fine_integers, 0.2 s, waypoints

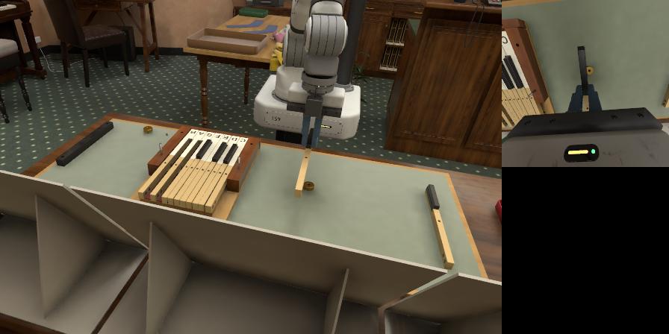R 523 93 148, 0 1 -100, 0 100 1, 10. Base. Camera 1230 125 529, -81 -19 -55, -25 97 4
52273,9270,14765,-73,31367,122,1015,0,0,0

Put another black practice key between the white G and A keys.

52532,-1340,14823,-143,31377,49,14,75,0,1
